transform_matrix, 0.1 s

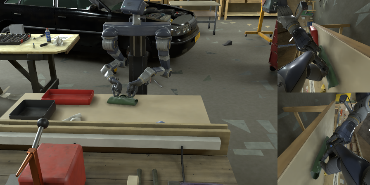R 341 -146 857, 78 -11 -62, 14 99 0, 0, tips 15 41 122, 17 55 124, 7 45 62, -10 43 56, -22 42 51. L 359 -28 857, 78 -11 -62, 14 99 0, 0, tips 15 -37 125, 23 -48 125, 6 -47 126, -10 -43 56, -22 -42 51. Base. Camera 2168 138 1744, -90 -5 -43, -5 100 -1
right matrix: -0.612 0.144 0.778 0.341 0.091 0.990 -0.112 -0.146 -0.786 0.002 -0.619 0.857; gripper: 0.000; thumb: 0.015 0.041 0.122; index: 0.017 0.055 0.124; middle: 0.007 0.045 0.062; ring: -0.010 0.043 0.056; little: -0.022 0.042 0.051
left matrix: -0.610 0.145 0.779 0.359 0.088 0.989 -0.115 -0.028 -0.787 -0.001 -0.616 0.857; gripper: 0.000; thumb: 0.015 -0.037 0.125; index: 0.023 -0.048 0.125; middle: 0.006 -0.047 0.126; ring: -0.010 -0.043 0.056; little: -0.022 -0.042 0.051
base: 0.000 0.000 0.000

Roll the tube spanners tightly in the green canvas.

right matrix: -0.612 0.144 0.778 0.341 0.091 0.990 -0.112 -0.146 -0.786 0.002 -0.619 0.854; thumb: 0.018 0.063 0.112; index: 0.021 0.034 0.113; middle: 0.006 0.045 0.063; little: -0.021 0.042 0.051
left matrix: -0.611 0.145 0.778 0.359 0.088 0.989 -0.115 -0.028 -0.787 -0.002 -0.617 0.854; thumb: 0.018 -0.066 0.111; index: 0.019 -0.035 0.119; middle: 0.004 -0.033 0.117; little: -0.021 -0.042 0.051
